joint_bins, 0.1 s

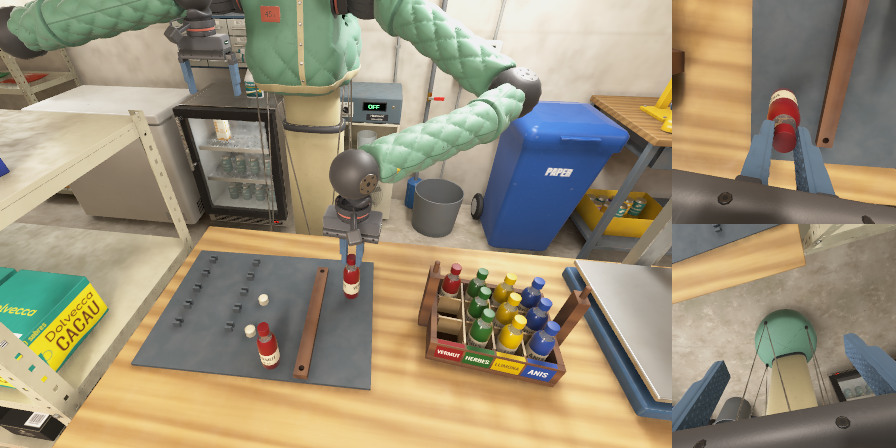R joints 79 43 -75 140 -90 101 -85, 488 -95 398, 0 0 -100, 0 -100 0, 110. L joints 58 50 -71 99 69 -87 42, 775 301 145, 0 0 -100, -7 -100 0, 20. Torso joints 919. Base. Camera 1276 359 643, -77 -14 -62, -18 98 -1

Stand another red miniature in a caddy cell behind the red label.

128 128 128 128 128 128 128 255 132 131 130 130 132 124 126 0 128 128 128 128
